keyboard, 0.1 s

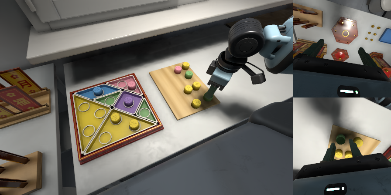R 241 390 305, 0 100 0, -59 0 -81, 43. L -618 147 -51, 0 100 0, -92 0 -39, 110. Base. Head -23 55. Camera 455, 0 82 58, 100 0 0

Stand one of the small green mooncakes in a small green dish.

-
